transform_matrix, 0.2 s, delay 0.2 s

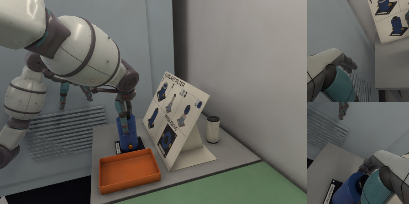R 715 -390 122, -1 -1 -100, 62 78 -1, 91, tips 22 2 153, 30 114 155, 6 113 155. L 642 -74 161, 0 0 -100, -100 0 0, 119, tips 21 14 152, 30 -130 154, 6 -130 154. Base. Camera 332 -1002 481, 62 70 -36, 73 -68 -7
right matrix: -0.784 0.620 -0.010 0.715 0.621 0.784 -0.008 -0.390 0.002 -0.013 -1.000 0.122; gripper: 0.091; thumb: 0.022 0.002 0.153; index: 0.030 0.114 0.155; middle: 0.006 0.113 0.155
left matrix: 0.000 -1.000 0.001 0.642 -1.000 0.000 -0.001 -0.074 0.001 -0.001 -1.000 0.161; gripper: 0.119; thumb: 0.021 0.014 0.152; index: 0.030 -0.130 0.154; middle: 0.006 -0.130 0.154
base: 0.000 0.000 0.000

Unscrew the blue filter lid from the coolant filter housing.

right matrix: -0.639 0.769 0.004 0.715 0.769 0.639 -0.003 -0.389 -0.005 0.001 -1.000 0.124; gripper: 0.065; thumb: 0.022 0.012 0.153; index: 0.030 0.098 0.155; middle: 0.006 0.096 0.155
left matrix: 0.000 -1.000 0.002 0.643 -1.000 0.000 0.000 -0.073 0.000 -0.002 -1.000 0.161
